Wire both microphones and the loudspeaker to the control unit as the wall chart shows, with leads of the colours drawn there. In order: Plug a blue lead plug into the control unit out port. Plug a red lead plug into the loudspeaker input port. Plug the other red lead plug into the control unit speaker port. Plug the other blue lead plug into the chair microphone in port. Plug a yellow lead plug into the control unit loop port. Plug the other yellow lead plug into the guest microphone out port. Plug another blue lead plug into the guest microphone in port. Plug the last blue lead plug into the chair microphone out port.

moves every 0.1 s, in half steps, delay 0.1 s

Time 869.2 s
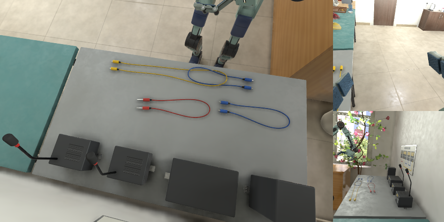C573 R525610390417529548536463586138e594516404

hold
B502498501
B507494504
B515488509
B523481514
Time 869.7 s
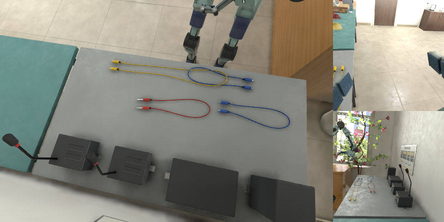C573 R524609389416528547536463586138e593516403

B529476517
B533472520
B537469522
B540467523
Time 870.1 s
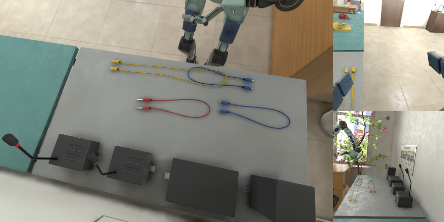C573 R513609378414529542531463588138e583516397

B542466524
B541467525
B539469524
B536470522
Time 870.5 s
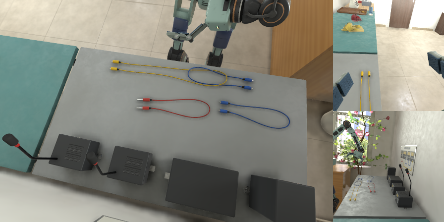C573 R499610362411529536524463590138e568516387

B531474518
B525479515
B519484511
B512490507
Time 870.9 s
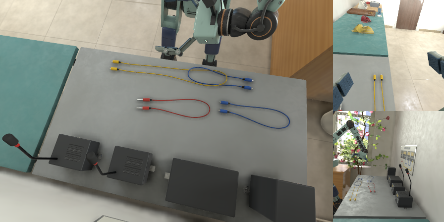C573 R490610350409529531520463591138e556516378

hold
hold
hold
hold
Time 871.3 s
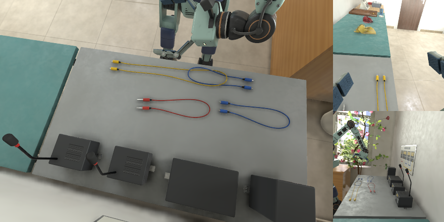C573 R489609349409528530519463591138e554516376

hold
hold
R507506495496500502460
R513512490490502502460
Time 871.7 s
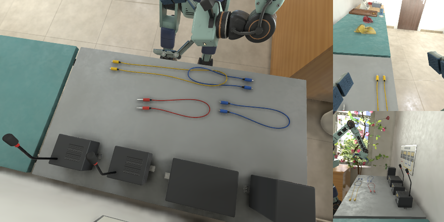C573 R489610349409529530519464591138e554516376

R525522483474508504460
R533530475453512507460
R543540469433518511460
R549544467422522511460
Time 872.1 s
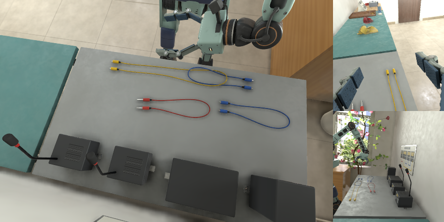C573 R495615344409532528526490596098e558520374

R552548463420524510460
R554548462423524508460
R552548463427524507464
R552548463428526504500
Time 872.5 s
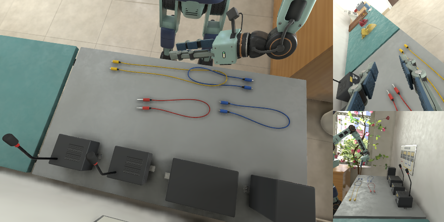C573 R506625336411539523541546578040e567527373

R553548465429530501500
R554548464429532501500
R554548464429532501500
R553548465431534501500e539540505
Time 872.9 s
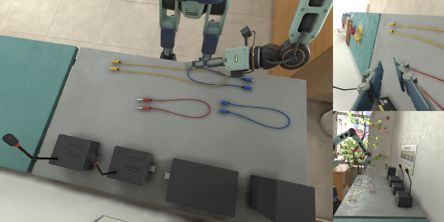C573 R518636328415548520552579532025e575535372

R553548465432536498500
R554548464432538498500
R553548465434540497500
R553548465436542497500
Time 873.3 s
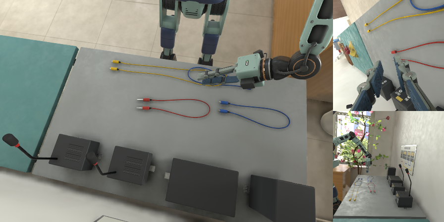C573 R530647320419557516552581474025e583545372

R554548464437546494500
R555548466439546493500
R553548467441548494500
R553546465441552494500
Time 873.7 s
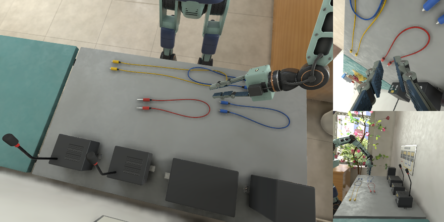C573 R541657312426566514536556425025e588555371

R553544465439558493500
R552542468440560492500
R545538473449552493500
R538534476463540494500
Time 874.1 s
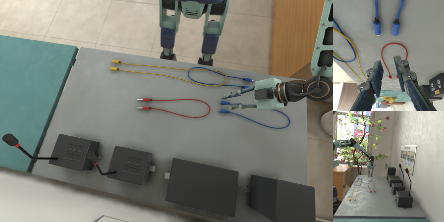C573 R553667305434574513498515401025e590566369

R525528483476524495500
R516520491490512498500
R507510497
R502504499499500498500
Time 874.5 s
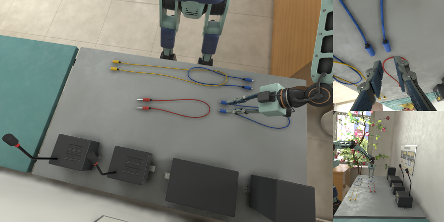C573 R558672301438577512481501402025e589572367

R500500500
hold
R500502500
R497508499
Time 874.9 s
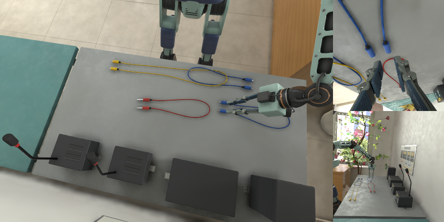C573 R558672301439578512482500402025e589572367

R497514499
R495524498
R492532497
R493536499499500503500
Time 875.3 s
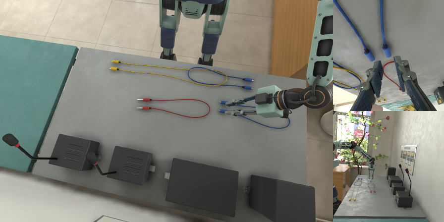C573 R557676301438578512482501402025e589574367

R497534497
R497524499500500500500
R499514498
hold
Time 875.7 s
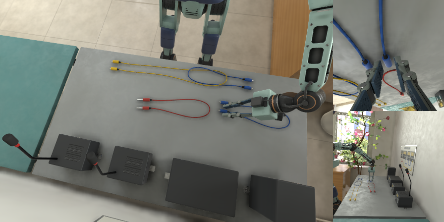C573 R556683301438577512481500402025e588580365

R501502502
R500500500500500500475
R500500500
hold
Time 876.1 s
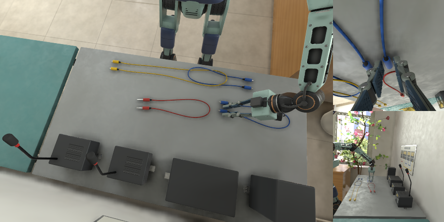C573 R556683301438577512482500402018e588580365

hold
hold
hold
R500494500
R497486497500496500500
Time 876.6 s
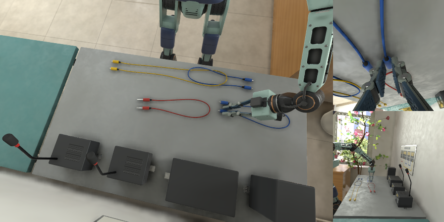C573 R556683301438577512482500402014e588581365

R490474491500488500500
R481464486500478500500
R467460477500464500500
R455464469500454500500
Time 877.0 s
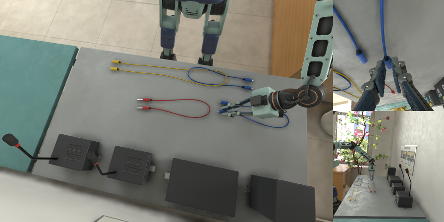C573 R553677298437578504494500400015e590574367

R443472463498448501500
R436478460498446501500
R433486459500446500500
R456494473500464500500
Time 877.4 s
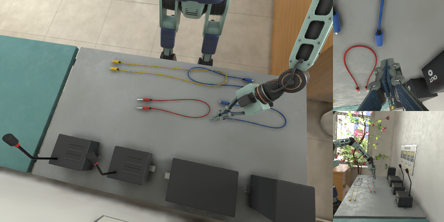C573 R540671290440578480533500405000e591562372

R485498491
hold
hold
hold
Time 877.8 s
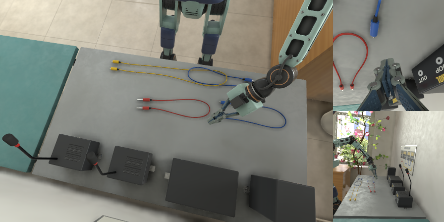C573 R536671288443578473543500410000e589558371

R506500504500506500525
R514498507500514500500
R528500514500524500500
R538502519500534500500
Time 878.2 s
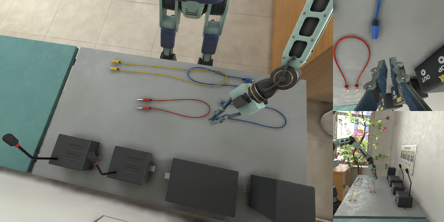C573 R538671289441578478536500407016e589559371

R542506522500540500500
R539506521500538500500
R530506516500530500500
R519504509502518499500
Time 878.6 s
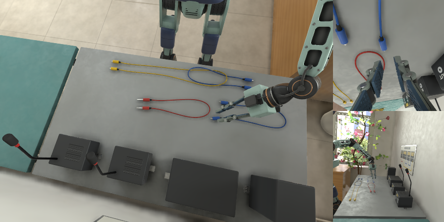C573 R548671294437578494509500400025e590565370

R509504505502508499500
hold
hold
hold
R497506499500502500500
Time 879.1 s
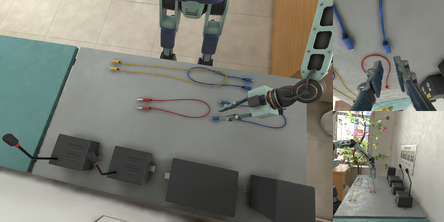C573 R549672295437578498503500400025e590568369

R495514498
R492526497
R492534497
R492536497
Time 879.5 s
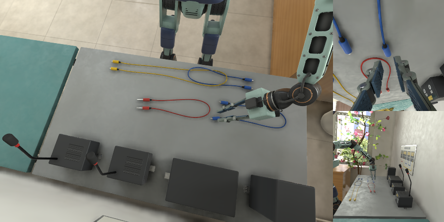C573 R548676294437578499502500400025e589571367

R495536498
R497526499
R500516500
R502506499
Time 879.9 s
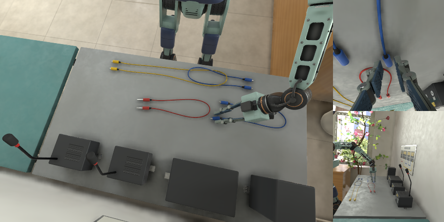C573 R547683294437578499502500400025e588576366

hold
R500500500500502500475
R500500500
hold
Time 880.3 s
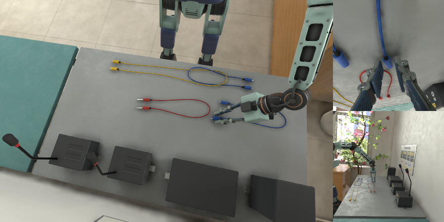C573 R547683294437578499502500400021e588577365

hold
hold
hold
R500494500500498500500
R497486499500494500500
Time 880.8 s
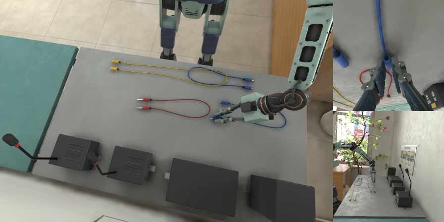C573 R547683294437578499502500400014e588577365

R491474493499488498500
R482464488500478500500
R467460479500466500500
R456462473498454501500
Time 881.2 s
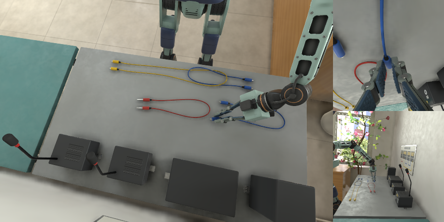C573 R545678292438578493511500401014e589570367

R446472469498450501500
R440482465500448500500
R434490462500446500500
R433494463498446501500
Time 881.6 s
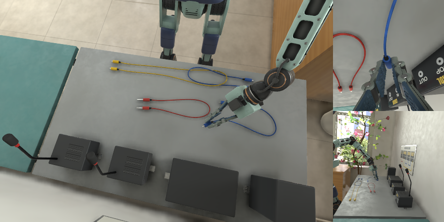C573 R533672285445578471547500412014e587558369

R434498462498446501500
R439504463500446500500
R447510461500444500500
R460514460499446498500
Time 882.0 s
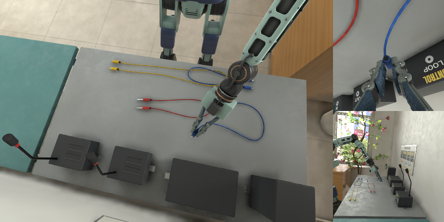C573 R519672278460578451578501438014e577552362

R476516462499452498500
R488516466499460498500
R494512474500470500500e460510476
R498506484500482500500
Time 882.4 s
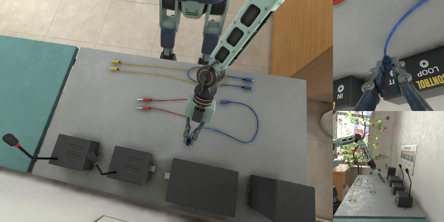C573 R512675270481578440595500470014e561551353

R498502494500492500500
hold
R500500500
hold
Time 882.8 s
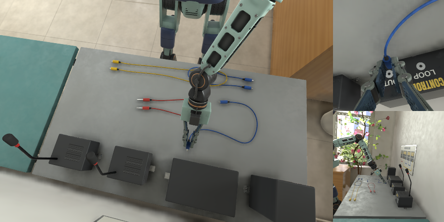C573 R512676268486578439598500478014e558552351

R499500498
R498500494
R494500492
R490502487
R486502482
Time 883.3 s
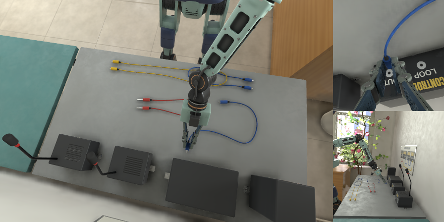C573 R511676266486578439598500478014e557552351

R486502478499500498500
R487500475
R491500478
R493498479
